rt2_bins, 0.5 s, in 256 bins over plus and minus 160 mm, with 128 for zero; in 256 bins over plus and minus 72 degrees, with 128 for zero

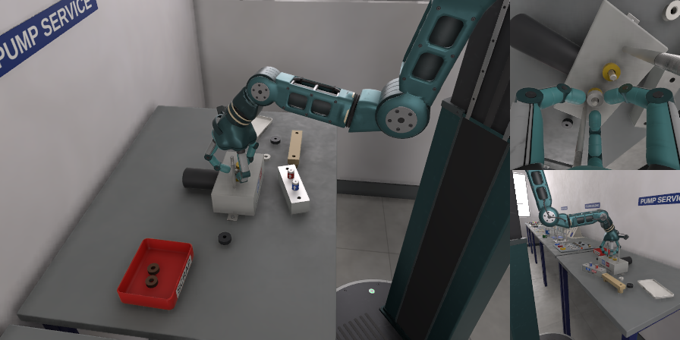R 365 -277 76, 0 -1 -100, -82 57 0, 29, tips 0 -23 136, 20 11 137, -20 11 137. Base. Camera 643 434 687, -33 -71 -62, -90 44 -3

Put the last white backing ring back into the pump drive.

0 100 136 140 128 128 128 204 128 128 128 128 128 128 128 128 128 128 128 128
